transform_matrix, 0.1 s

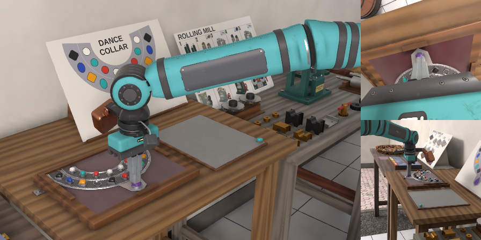R 762 345 866, 0 0 -100, 34 94 0, 0. Camera 255 1126 1450, 40 -81 -43, -89 -45 1
matrix: -0.939 0.343 0.003 0.762 0.343 0.939 0.003 0.345 -0.002 0.004 -1.000 0.866; gripper: 0.000

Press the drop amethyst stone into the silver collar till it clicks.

matrix: -0.939 0.344 -0.001 0.762 0.344 0.939 0.001 0.345 0.001 0.000 -1.000 0.865
